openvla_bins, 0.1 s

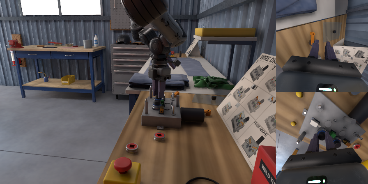R 90 9 850, 0 95 31, 56 26 -79, 25. L 179 -130 1044, 61 78 15, 67 -41 -62, 24. Base. Camera 359, 0 -95 -31

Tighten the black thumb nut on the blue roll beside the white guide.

128 128 128 128 128 128 0 128 128 128 128 128 128 65 128 128 128
